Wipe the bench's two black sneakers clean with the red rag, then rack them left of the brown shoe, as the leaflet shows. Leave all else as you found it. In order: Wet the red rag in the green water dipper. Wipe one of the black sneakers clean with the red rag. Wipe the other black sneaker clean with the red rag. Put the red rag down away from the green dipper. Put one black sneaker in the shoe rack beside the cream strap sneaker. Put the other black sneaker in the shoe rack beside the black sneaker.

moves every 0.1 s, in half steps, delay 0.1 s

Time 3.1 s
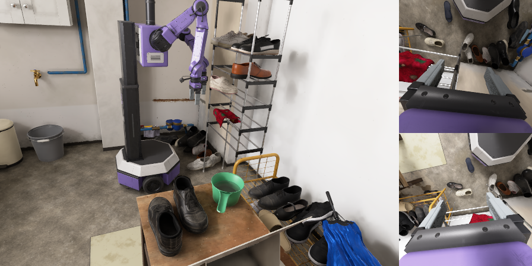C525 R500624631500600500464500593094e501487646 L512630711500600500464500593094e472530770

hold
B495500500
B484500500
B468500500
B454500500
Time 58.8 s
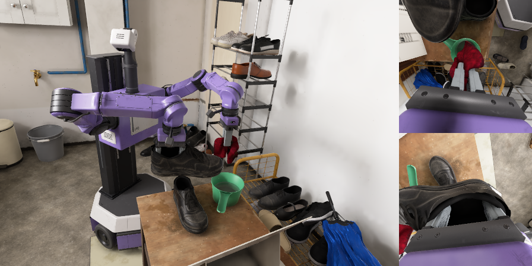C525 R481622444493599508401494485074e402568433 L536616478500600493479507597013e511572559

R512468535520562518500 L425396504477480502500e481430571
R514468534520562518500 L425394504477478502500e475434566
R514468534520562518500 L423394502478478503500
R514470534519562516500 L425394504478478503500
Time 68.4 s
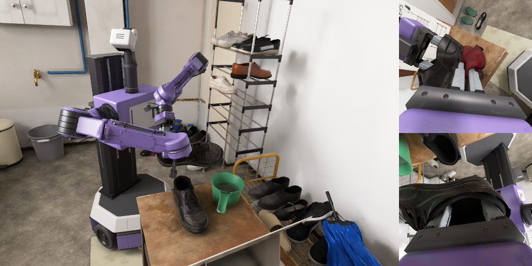C525 R483626464488562577402503482069e409581426 L475621475507579440445554564011e505554578

R495494503511496502500 L667500540e542526588
R495494506511494502500 L664498540e534528584
R498496504 L658498534e529530573
L655502527e530538557
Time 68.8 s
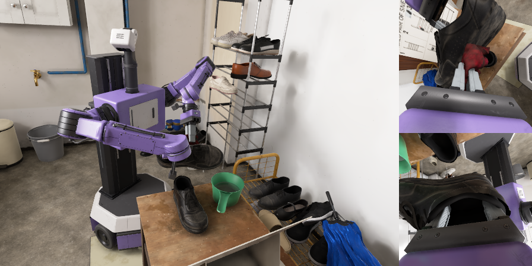C525 R482626464487559580402503482075e409582426 L503620482508580440445554564011e516561593

L656514511
R500498500503496498500 L642520501
L555510498
L452494501
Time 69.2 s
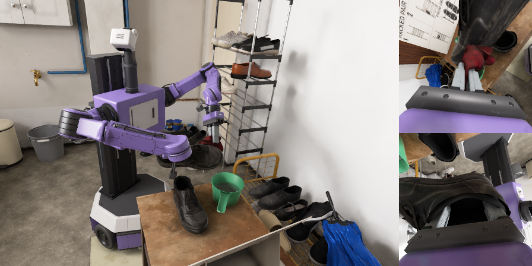C525 R482626465486558580402502481076e409582426 L528622484508580440445553564011e522569599

L374486497
L353490488
L352502473
L352510462
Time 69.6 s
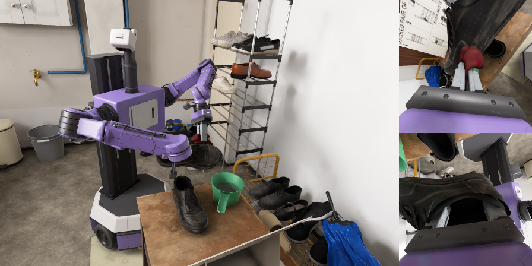C525 R482625465485558580402502480076e409582426 L509620484510580440445554563011e519564598

L348512457
L346510456e430446420
L341508457e417448416
L343510456e412456415
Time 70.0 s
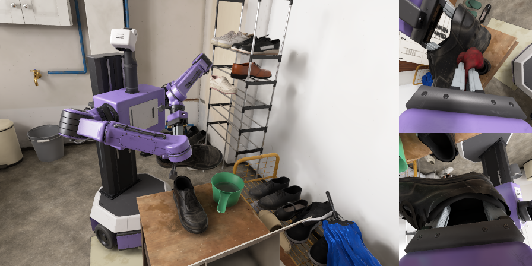C525 R482626465485558580402502480076e410582426 L483621477510580441445554563011e510556585

L368520453
L406526453
L476510473
L536486499
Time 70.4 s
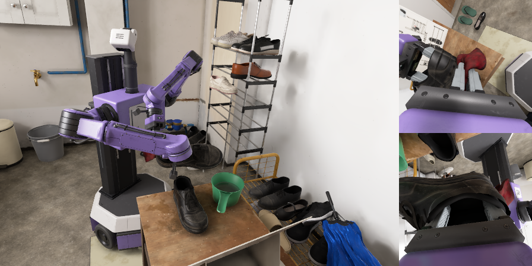C525 R482625465485558580402503480076e410582426 L461624469510580441445554564011e498551570

L599474526
L635478540
L658486541
R497502499502498499500 L664492540
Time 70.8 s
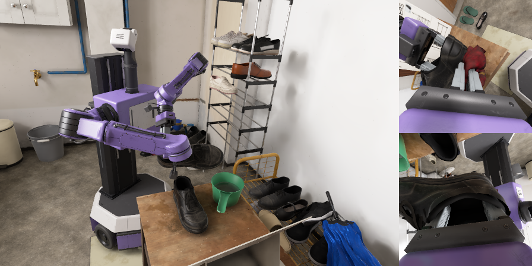C525 R483625465486558580402503481076e410582426 L476620473508579440445554564011e505554577

L662492536
R500500500 L660492538
R502500499501498497500 L655494534
L652500526e524530556
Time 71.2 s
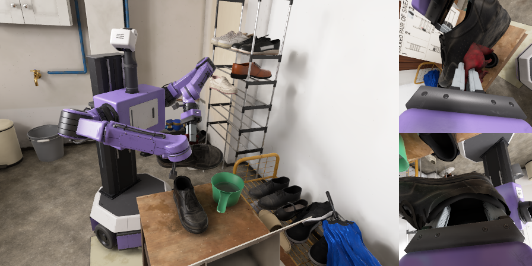C525 R482626465486558580402503481076e409582426 L503618480508580440445554564011e516561591

L651512514
L638518502
L555504491
L457482484
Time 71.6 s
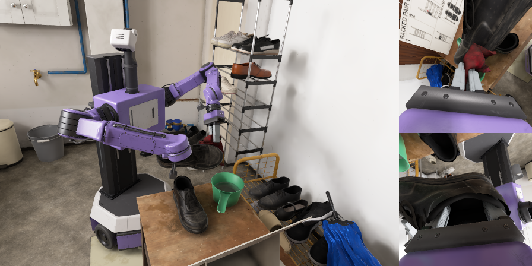C525 R482626465486559580402503481076e409582426 L528620483508580440445553564011e522569598

L379474477
L355486474
R503500498501500497500 L354506472
L355516469
